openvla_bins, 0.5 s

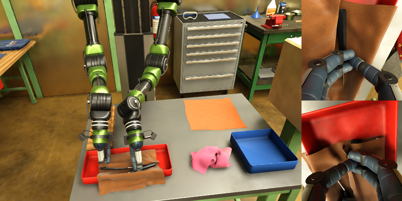R -180 238 877, 4 89 46, 1 -46 89, 0, tips 0 0 141, 12 3 144, -12 3 144. L -48 257 855, 8 98 19, 26 16 -95, 0, tips 0 4 144, 12 -4 146, -12 -4 146. Base. Camera 1560, -4 -84 -54

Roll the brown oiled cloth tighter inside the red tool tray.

128 128 128 128 128 128 0 128 128 128 128 128 128 128 128 128 126 124 133 128 128 128 0 128 127 129 128 129 128 128 128 128 128 128 128
